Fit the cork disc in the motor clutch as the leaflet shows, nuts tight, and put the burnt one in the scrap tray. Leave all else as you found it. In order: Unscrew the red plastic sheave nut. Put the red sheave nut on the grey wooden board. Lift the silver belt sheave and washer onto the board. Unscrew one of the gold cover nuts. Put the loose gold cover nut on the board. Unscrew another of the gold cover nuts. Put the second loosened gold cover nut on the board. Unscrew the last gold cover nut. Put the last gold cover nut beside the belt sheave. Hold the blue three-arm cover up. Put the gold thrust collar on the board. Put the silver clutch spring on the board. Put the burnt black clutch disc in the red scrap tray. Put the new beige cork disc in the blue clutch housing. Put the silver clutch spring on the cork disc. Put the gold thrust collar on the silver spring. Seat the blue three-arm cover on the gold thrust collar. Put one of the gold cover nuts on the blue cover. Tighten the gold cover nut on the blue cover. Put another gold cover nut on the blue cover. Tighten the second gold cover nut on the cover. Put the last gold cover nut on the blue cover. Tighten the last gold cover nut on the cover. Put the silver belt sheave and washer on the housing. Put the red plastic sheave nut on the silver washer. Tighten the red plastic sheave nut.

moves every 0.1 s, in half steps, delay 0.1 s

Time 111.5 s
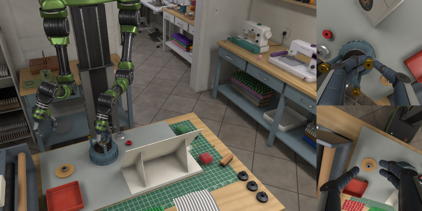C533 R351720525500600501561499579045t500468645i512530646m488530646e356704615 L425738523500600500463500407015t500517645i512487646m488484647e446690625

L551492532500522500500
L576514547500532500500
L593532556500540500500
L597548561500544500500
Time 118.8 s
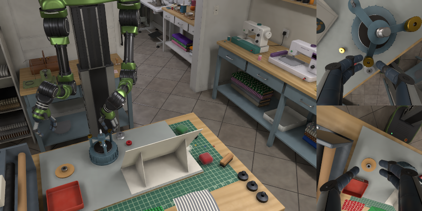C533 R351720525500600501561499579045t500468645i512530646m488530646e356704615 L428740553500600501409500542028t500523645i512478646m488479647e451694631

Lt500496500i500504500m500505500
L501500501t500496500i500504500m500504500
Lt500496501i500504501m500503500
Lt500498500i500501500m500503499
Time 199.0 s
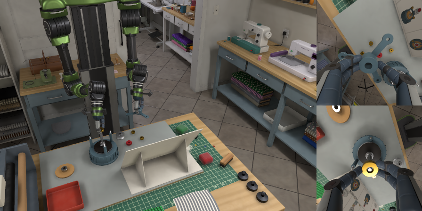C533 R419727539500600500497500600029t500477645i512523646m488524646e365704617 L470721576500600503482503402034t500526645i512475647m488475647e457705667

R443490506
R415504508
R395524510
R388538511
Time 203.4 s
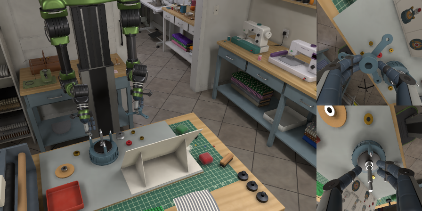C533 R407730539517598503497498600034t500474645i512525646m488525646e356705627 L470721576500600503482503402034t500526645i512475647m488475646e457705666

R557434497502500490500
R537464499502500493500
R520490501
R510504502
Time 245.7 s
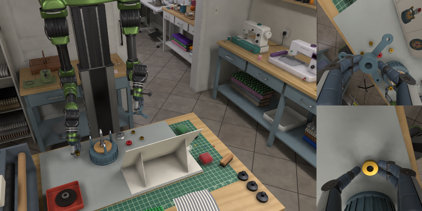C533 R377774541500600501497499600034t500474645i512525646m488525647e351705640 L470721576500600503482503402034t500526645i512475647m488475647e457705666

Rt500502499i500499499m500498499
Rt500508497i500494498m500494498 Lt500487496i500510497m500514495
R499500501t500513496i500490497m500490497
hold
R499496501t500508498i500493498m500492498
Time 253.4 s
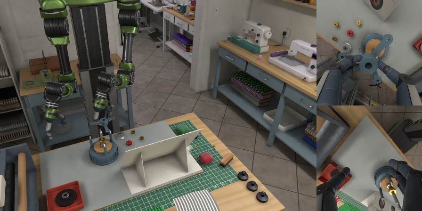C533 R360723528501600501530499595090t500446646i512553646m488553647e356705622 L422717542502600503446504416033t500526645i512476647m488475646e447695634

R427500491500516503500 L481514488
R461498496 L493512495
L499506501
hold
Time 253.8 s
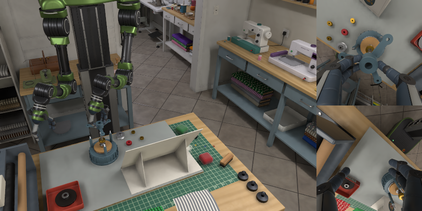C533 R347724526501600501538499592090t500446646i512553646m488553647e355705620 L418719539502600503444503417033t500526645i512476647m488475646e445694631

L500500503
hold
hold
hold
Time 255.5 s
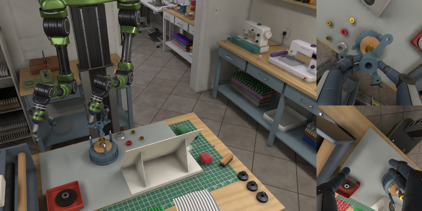C533 R347724526500600501538499592090t500446646i512553646m488553647e355705620 L418719539502600503444503417033t500526645i512476647m488475646e445694631

L506522503
L506536503
L503542503
L500550503
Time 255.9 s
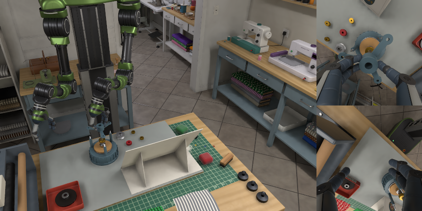C533 R347724526500600501538499592090t500446646i512553646m488553647e355705620 L419724539503600502444503417033t500526645i512476647m488475646e445694632

L501554504
L501546504
L503534503
L501526501
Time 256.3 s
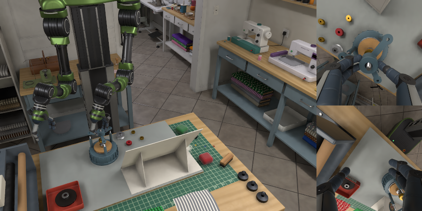C533 R347724526500600501538499592090t500446646i512553646m488553647e355705620 L419733539503600502444503417033t500526645i512476647m488475646e446696635

L500520503
L500512503
hold
hold
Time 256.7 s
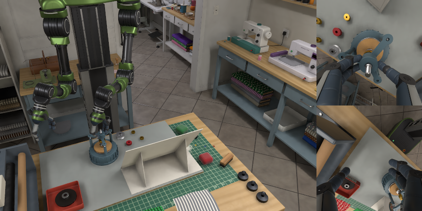C533 R347724526500600501538499592090t500446646i512553646m488553647e355705620 L418737539503600502444503417033t500526645i512476647m488475646e446696636

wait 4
L503496503
hold
hold
hold
L501506504
L501514504
L501518504
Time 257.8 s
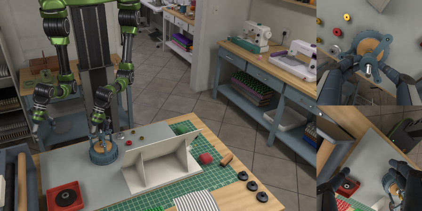C533 R347724526500600501538499592090t500446646i512553646m488553647e355705620 L419737539503600502444503417033t500526645i512476647m488475646e446696636

L501518501t500484495i500512497m500514496
L501512501500496500500t500494499i500504499m500505499
Lt500501500i500499500m500499500
L501498504500496500500t500502500i500498500m500498500
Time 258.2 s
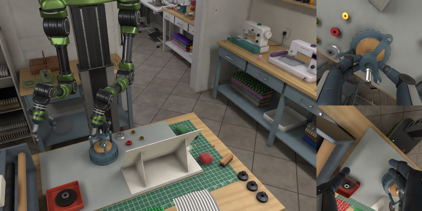C533 R347724526500600501538499592090t500446646i512553646m488553647e355705620 L419740539503600502444503417034t500526645i512475647m488475646e446696636

Lt500503500i500497500m500497500
Lt500504500i500496500m500496500
Lt500507500i500492500m500494500
Li500494500
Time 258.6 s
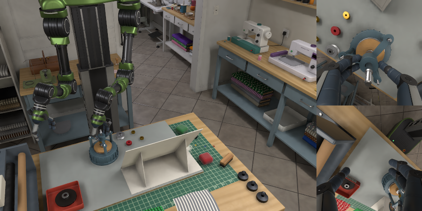C533 R347724526500600501538499592090t500446646i512553646m488553647e355705620 L419740539503600503446504416041t500530645i512472647m488471646e446696636

L501496501
L501480501t500501500m500498500
L501462501
L500444503
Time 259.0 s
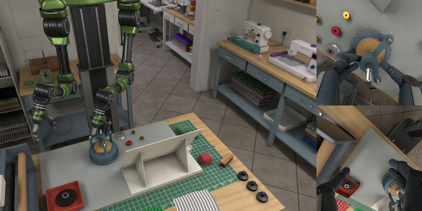C533 R347724526500600501538499592090t500446646i512553646m488553647e355705620 L419739539503600503446504416051t500535645i512467647m488467646e446696636

L500436503t500496500i500505500m500504500
L501434504t500495500m500505500
L503434506i500505500
L509438513t500495500i500504500m500505500
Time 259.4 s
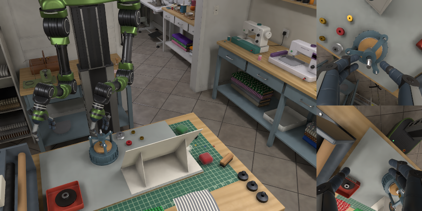C533 R347724526500600501538499592090t500446646i512553646m488553647e355705620 L419729539502600502446503416046t500532645i512470647m488469646e446695634

L520448525t500498500m500502500
L536470545500498500500t500494499i500505499m500505499
L551494564t500499500i500502500m500501500
L563516580t500494499i500505499m500504499
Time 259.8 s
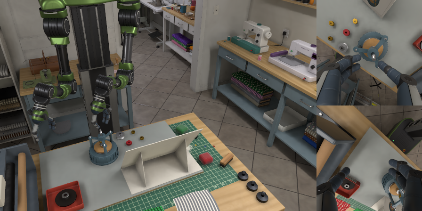C533 R347724526500600501538499592090t500446646i512553646m488553647e355705620 L422720543502600502446503416037t500528645i512474647m488473646e447696635

L570534588499498501500t500501500i500499500m500500501
L571546592
L570554591t500503501
L569560586t500501501
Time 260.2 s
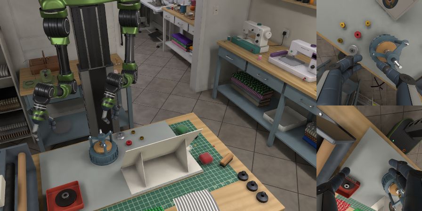C533 R347724526500600501538499592090t500446646i512553646m488553647e355705620 L433725558502600501447502415034t500526645i512475646m488474647e452702651

L567566585500498500500
L565570582
L563574580499498501500
L562578576
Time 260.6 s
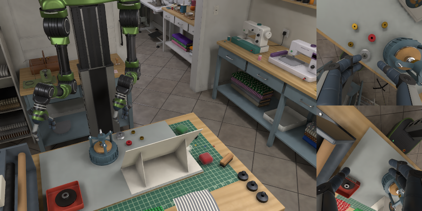C533 R347724526500600501538499592090t500446646i512553646m488553647e355705620 L445736573501600501448501415036t500527646i512474646m488474647e455705670

L556582573
L550588563500498500500
L540590553
L527576535
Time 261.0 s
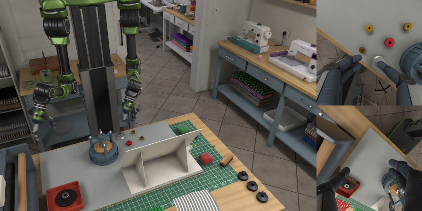C533 R347724526500600501538499592090t500446646i512553646m488553647e355705620 L455751586500600500448500414036t500527646i512474646m488474647e454705686

L515556519
L505534509
L501518504
L500506503497500500500
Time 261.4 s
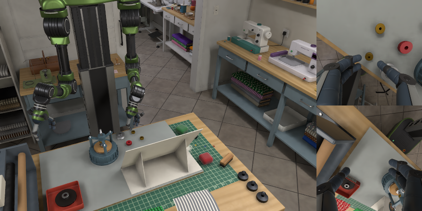C533 R347724526500600501538499592090t500446646i512553646m488553647e355705620 L459763590500600501449501414036t500527646i512474646m488474647e452704690

hold
hold
hold
L499514501
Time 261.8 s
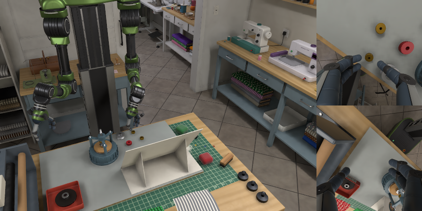C533 R347724526500600501538499592090t500446646i512553646m488553647e355705620 L459764590500600499449500414036t500527646i512474646m488474647e452704691

L496528501
L496540501
L496542501
L499538501500498500500
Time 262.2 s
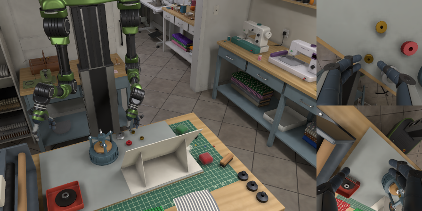C533 R347724526500600501538499592090t500446646i512553646m488553647e355705620 L458768590500600500449500414036t500527646i512474646m488474647e452704690

L499530501t500495500i500504500m500505500
L500518503t500489500i500511500m500511500
L500510503t500496499i500503500m500504499
Lt500497500i500502500m500503500
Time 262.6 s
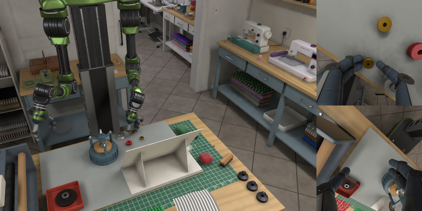C533 R347724526500600501538499592090t500446646i512553646m488553647e355705620 L458774590500600500450500414027t500522646i512478646m488478647e453704690

Lt500499500i500501500m500502500
Lt500494499i500505499m500505499
Lt500490497i500508498m500508498
Lt500489495i500508497m500510496
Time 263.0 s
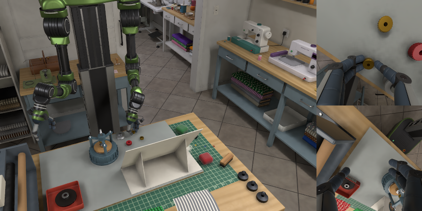C533 R347724526500600501538499592090t500446646i512553646m488553647e355705620 L458774590500600500450500414020t500518645i512482646m488482647e453704690

L500496500t500490496
L499478499i500508498m500511497
L494454497i500508498m500510497
L481428488
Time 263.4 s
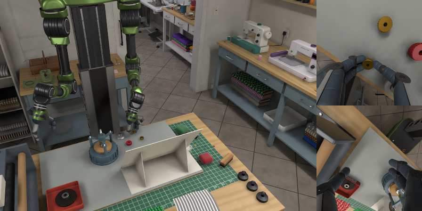C533 R348724526500600501538499592090t500446646i512553646m488553647e355705620 L458773590500600500450500414016t500516644i512483646m488483646e453704690

L466410475
L448406458
L436412448
L425420439
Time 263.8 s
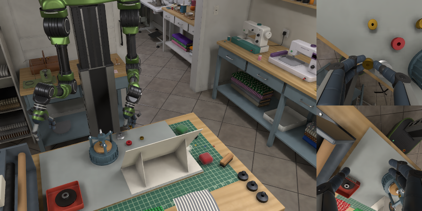C533 R347724526500600501538499592090t500446646i512553646m488553647e355705620 L453759586501600499450500414016t500516644i512484646m488483646e454705687

L421428435
L415434431
L414440430
L412444429
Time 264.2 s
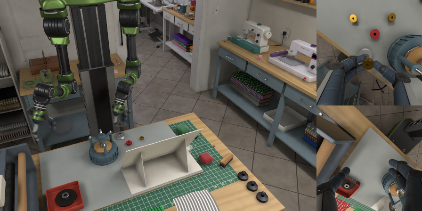C533 R348724526500600501538499592090t500446646i512553646m488553647e355705620 L439746573501600500450500414016t500516644i512484646m488483646e455705674

L412448429
L411450427
L409454428
L408458427
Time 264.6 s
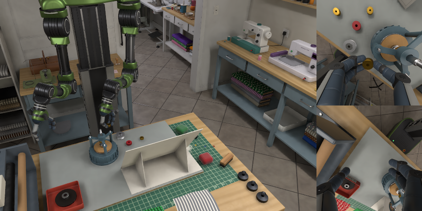C533 R347724526500600501538499592090t500446646i512553646m488553647e355705620 L423737560501600500450500414016t500516644i512484646m488483646e451703656

L411462427
L422468436
L437478449
L457494469
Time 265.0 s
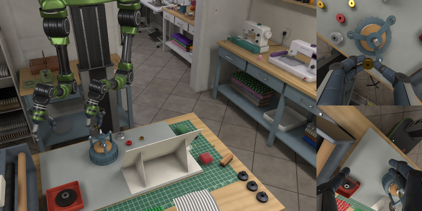C533 R347724526500600501538499592090t500446646i512553646m488553647e355705620 L408730546501600500450501414016t500516644i512484646m488483646e443698640

L475506482
L490510493
hold
L500502503
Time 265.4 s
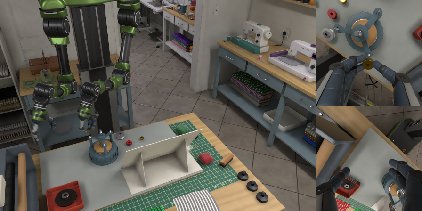C533 R347724526500600501538499592090t500446646i512553646m488553647e355705620 L401730541501600500450500414016t500516644i512484646m488483646e440695635

L500500503
hold
hold
hold
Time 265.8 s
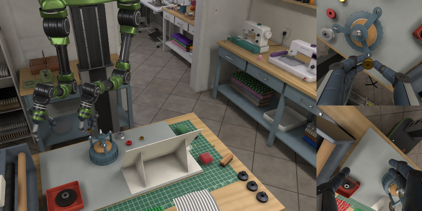C533 R347724526500600501538499592090t500446646i512553646m488553647e355705620 L401731541500600500450500414016t500516644i512484646m488483646e440695635

Lt500492498i500509497
hold
hold
hold
L501510501
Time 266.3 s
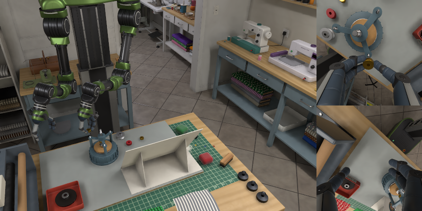C533 R347724526500600501538499592090t500446646i512553646m488553647e355705620 L401731541500600500450500414016t500517645i512484646m488484646e440695635

L501524501
L503532503
L503530503
L501518501
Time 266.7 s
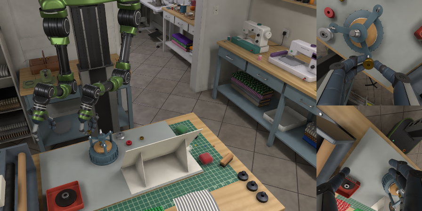C533 R347724526500600501538499592090t500446646i512553646m488553647e355705620 L401734541500600500450500414016t500517645i512485646m488484646e440695636

L501510501
L500508503
L501508504
L501510504500502500500
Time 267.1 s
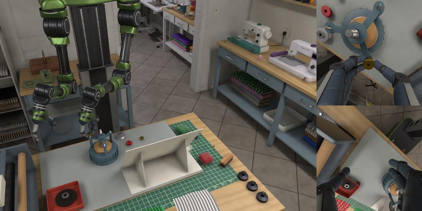C533 R347724526500600501538499592090t500446646i512553646m488553647e355705620 L401737541500600500450500414016t500517645i512485646m488484646e440695636

L503510503
hold
hold
Lt500490496i500507497
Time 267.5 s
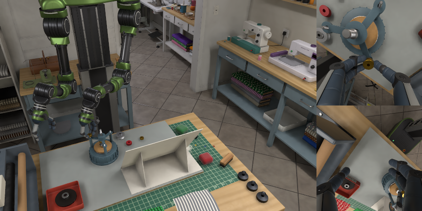C533 R347724526500600501538499592090t500446646i512553646m488553647e355705620 L402739541500600500449500414016t500517645i512485646m488484646e440696636

L500498503
hold
hold
L500502503
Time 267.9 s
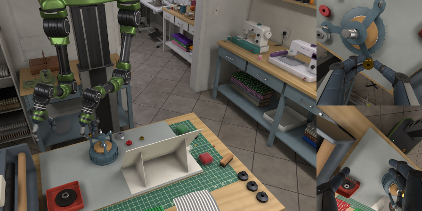C533 R347724526500600501538499592090t500446646i512553646m488553647e355705620 L401739541500600500449500414016t500517645i512484646m488484646e440696636

L501506504500506500500
L501506504500546500500
L501502504500590500500
L501498504501622501500
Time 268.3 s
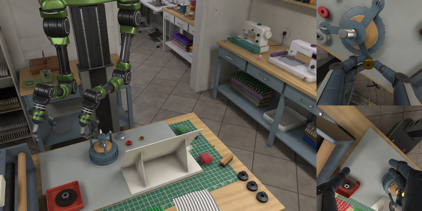C533 R347724526500600501538499592090t500446646i512553646m488553647e355705620 L401740541501600500442501419016t500517645i512484646m488484646e441696636

L500498506500632503500
L500498506500636503500
L500498506500636503500
L501496504501636501500
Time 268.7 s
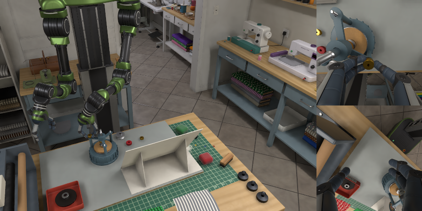C533 R347724526500600501538499592090t500446646i512553646m488553647e355705620 L401741541501600500402501482016t500517645i512485645m488485646e442691628

L501496504501628501500t500492497i500505498m500506498
L501496504501586501500t500497499i500502499m500502499
L501496504503534500500t500501500i500499500m500499500
L503498503503464500500t500502500i500498500m500498500
